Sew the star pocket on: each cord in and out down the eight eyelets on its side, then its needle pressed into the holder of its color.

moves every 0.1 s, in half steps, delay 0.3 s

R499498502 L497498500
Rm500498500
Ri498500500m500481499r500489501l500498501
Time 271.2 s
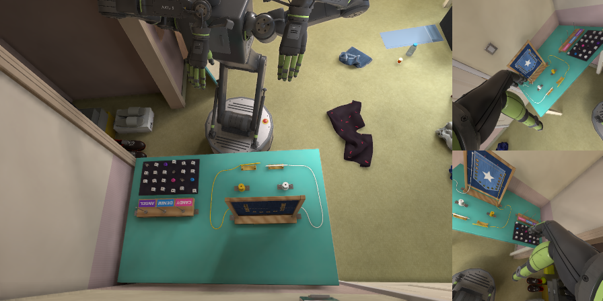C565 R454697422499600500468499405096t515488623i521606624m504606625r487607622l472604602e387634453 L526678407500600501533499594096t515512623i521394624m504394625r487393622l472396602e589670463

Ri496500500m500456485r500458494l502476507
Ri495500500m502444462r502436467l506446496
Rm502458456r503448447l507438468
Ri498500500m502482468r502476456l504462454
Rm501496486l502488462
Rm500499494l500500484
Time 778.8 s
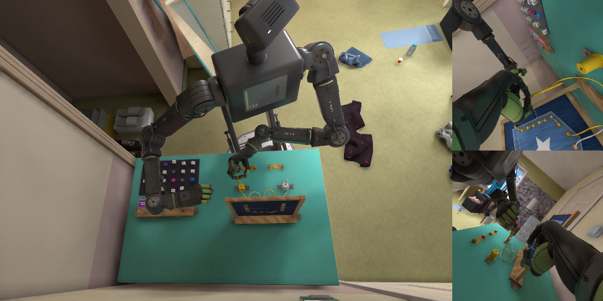C565 R448756321563577513574436520006t517532606i518562608m506543574r490541565l479539559e388737379 L474760335494516401600500493000t517461606i520448608m506455563r490457556l478459551e577749374

L503540507500500510500
L504532505
L502524504
L502520501
L502516501
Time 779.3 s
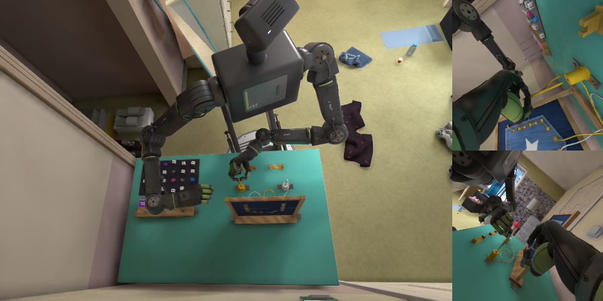C565 R448756321563577513574436520006t517532606i518562608m506543574r490541565l479539559e388737379 L475769336492516402600507494000t517461606i520448608m506455563r490457556l478459551e578753379

L502508501
hold
hold
hold
hold
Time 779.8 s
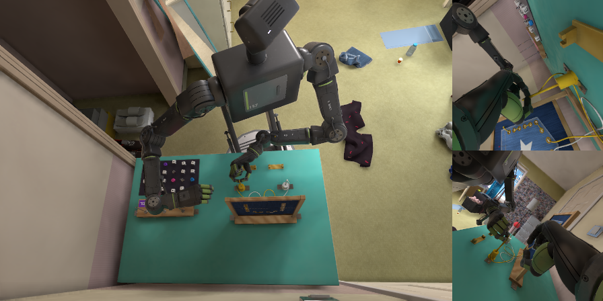C565 R448756321563577513574436520006t517532606i518562608m506543574r490541565l479539559e388737379 L475773336492515401600507494000t517461606i520448608m506455563r490457556l478459551e578755382

L500508503499500502500
L500518503
L502520504500500503500
L503516502
L502510501
L502508501
L502506501503500500500
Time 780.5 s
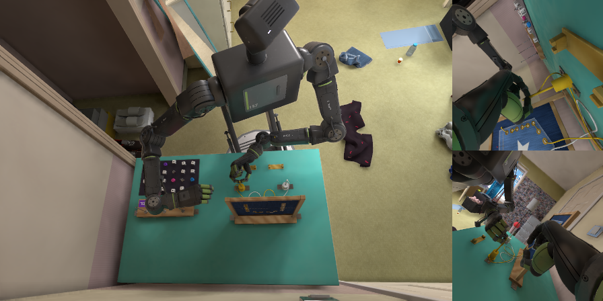C565 R448756321563577513574436520006t517532606i518562608m506543574r490541565l479539559e388737379 L475777336492515401599509494000t517461606i520448608m506455563r490457556l478459551e578756383

L502508501
hold
hold
hold
L502498501500500500500
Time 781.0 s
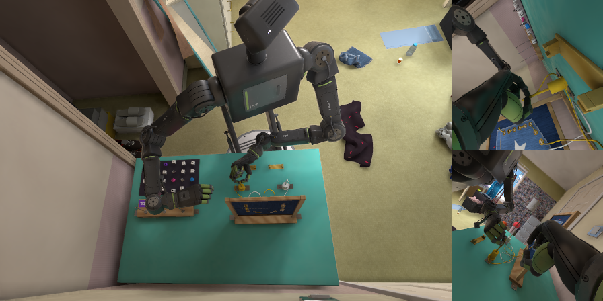C565 R448756322563577513574436520006t517532606i518562608m506543574r490541565l479539559e388737379 L474778336492516402599509494000t516461606i520448608m506455563r490457556l478459551e577757384

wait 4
L502498501
hold
hold
Lt503490494
Lt502494496i500505495m500501503r500501502l501500501
Lt502501499i500497498m500501506r500501504l501501503
Lt502506501i499491499m500501510r500502509l501502505
Lt502507502i499491500r500501505
Lt500506501m500500505
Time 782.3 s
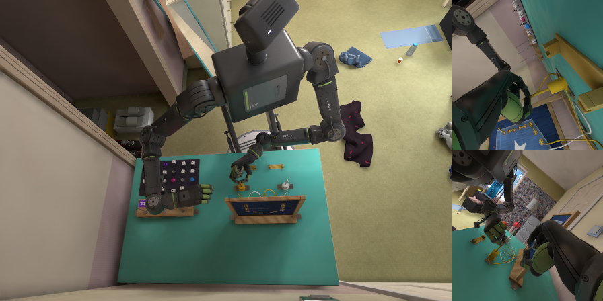C565 R448756321563577513574436520006t517532606i518562608m506543574r490541565l479539559e388737379 L475778336492516402599509494000t516462606i519448608m506455563r490457556l478458551e577757384

Lt500502500m500500502r500500502l500500502
hold
Lm500500501l500500502
Li500501500r500500502l500500502
L502498504r500501501
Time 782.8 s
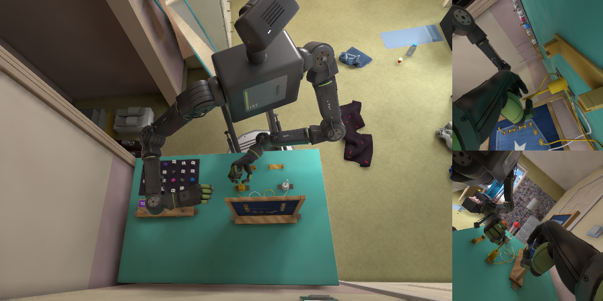C565 R448756321563577513574436520006t517532606i518562608m506543574r490541565l479539559e388737379 L475778336492516402599509494006t518468607i518438608m506456574r490459564l479461556e577757384

L503498517r500501501
L504498530l501500501
L504490535
L505478531501502498500
L504460518
L506440502500504500500e510482475
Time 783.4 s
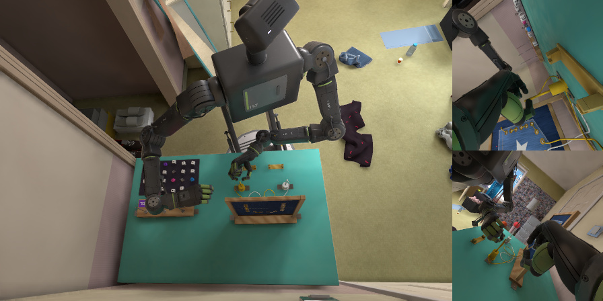C565 R448756321563577513574436520006t517532606i518562608m506543574r490541565l479539559e388737379 L475778340492516402599509494005t518468607i518438608m506456574r490460566l479461559e578758386

L518422486499512502500e534456456
L530414475500522500500t499507500i499493500e558432446
L537418472500528500500t498515500i498485500e570416447
L536428474499526502500t497514501
L528444478499520502500t499509500
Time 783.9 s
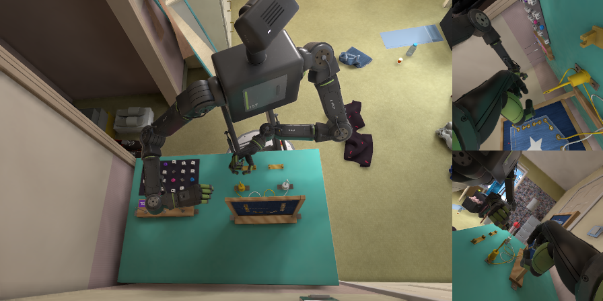C565 R448756321563576513574436520006t517532606i518562608m506543574r490541565l479539559e388737379 L477763342485517402599509487006t518468607i518438608m506456574r490460566l479461559e583753382

L517462487500514500500
L509480494
L503492500500502500500
hold
hold
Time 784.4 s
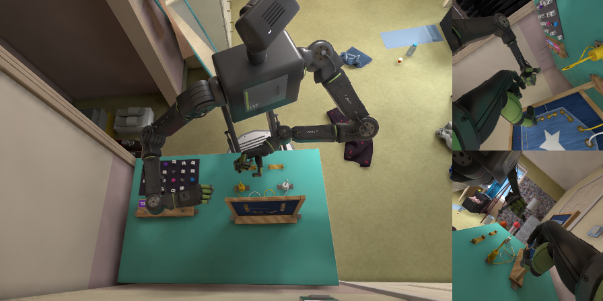C565 R448756321563577513574436520006t517532606i518562608m506543574r490541565l479539559e388737379 L484749336467517407594509468028t516483607i516424608m506456574r490460566l479461559e598734372

hold
hold
hold
hold
hold
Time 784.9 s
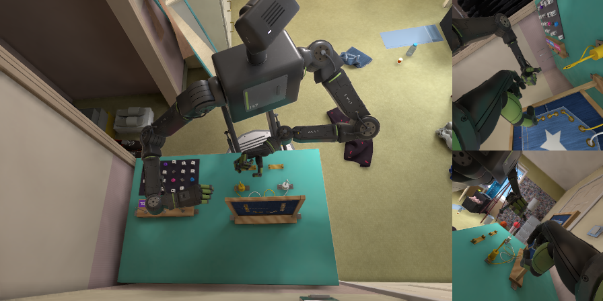C565 R448756321563577513574436520006t517532606i518562608m506543574r490541565l479539559e388737379 L484748336467517407594509468028t516483607i516423608m506456574r490460566l479461559e598733372

hold
hold
hold
hold
hold
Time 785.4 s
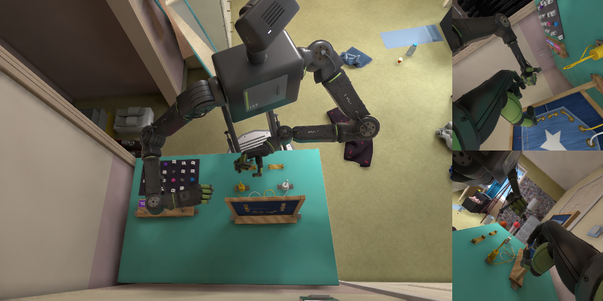C565 R448756321563577513574436520006t517532606i518562608m506543574r490541565l479539559e388737379 L484748336467517407594509468028t516483607i516423608m506456574r490460566l479461559e598733372

done
